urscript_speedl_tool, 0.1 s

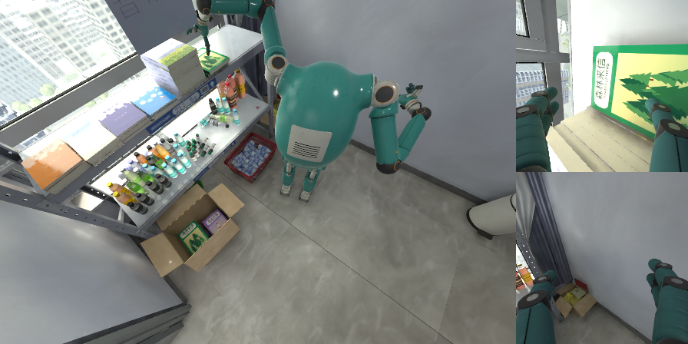R 729 693 902, -7 7 99, 99 9 7, 126, tips 0 -75 146, 12 74 147, -12 74 147. L -376 490 1139, -47 79 39, 63 61 -47, 126, tips 0 72 146, 12 -71 146, -12 -71 147. Base. Camera 1692, -7 87 49, 100 8 0

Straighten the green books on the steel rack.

speedl(in_tool([0.000, 0.000, 0.000, 0.00, 0.00, 0.00]), a=5) # right
rq_move(0) # right
set_thumb([0.000, 0.000, 0.000]) # right
set_index([0.000, 0.000, 0.000]) # right
set_middle([0.000, 0.000, 0.000]) # right
speedl(in_tool([0.005, 0.168, -0.116, -0.07, -0.01, 0.01]), a=5) # left
rq_move(0) # left
set_thumb([0.000, 0.000, 0.000]) # left
set_index([0.000, 0.000, 0.000]) # left
set_middle([0.000, 0.000, 0.000]) # left
set_base([0.000, 0.000, 0.00])
